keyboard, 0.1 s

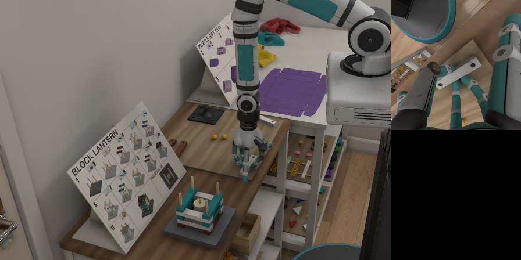R 134 1047 1419, 0 100 0, -88 0 48, 22, tips 0 -20 147, 111 -36 131, 11 15 147, -10 15 147, -113 -37 129. Base. Camera 1074, -3 54 84, 100 5 0

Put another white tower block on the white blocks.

> x15 thumb 0 4 0 index -2 0 0 middle -2 -3 -1 ring 1 -2 -1 little 1 1 1
